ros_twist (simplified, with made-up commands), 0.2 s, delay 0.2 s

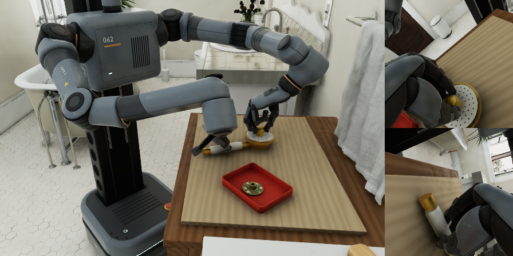R 552 53 33, 5 54 -84, -96 27 12, 15, tips 17 26 123, 25 59 125, 6 55 124, -14 43 56. L 596 154 72, 1 -1 -100, 71 70 -1, 17, tips 17 -29 123, 25 -63 124, 6 -63 125, -14 -43 57. Camera 1071 -498 490, -68 56 -47, 64 77 -1

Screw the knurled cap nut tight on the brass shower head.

right_twist: {linear: {x: 0.000, y: 0.000, z: 0.000}, angular: {x: 0.00, y: 0.00, z: 0.00}}
right_gripper: {position: 0.000}
right_thumb: {thumb_x: 0.000, thumb_y: 0.000, thumb_z: 0.000}
right_index: {index_x: 0.000, index_y: 0.000, index_z: 0.000}
right_middle: {middle_x: 0.000, middle_y: 0.000, middle_z: 0.000}
right_ring: {ring_x: 0.000, ring_y: 0.000, ring_z: 0.000}
left_twist: {linear: {x: -0.002, y: 0.001, z: 0.000}, angular: {x: 0.01, y: 0.01, z: 0.37}}
left_gripper: {position: 0.023}
left_thumb: {thumb_x: 0.001, thumb_y: 0.005, thumb_z: 0.001}
left_index: {index_x: 0.000, index_y: -0.010, index_z: 0.001}
left_middle: {middle_x: 0.000, middle_y: -0.011, middle_z: 0.001}
left_ring: {ring_x: 0.000, ring_y: 0.000, ring_z: 0.000}
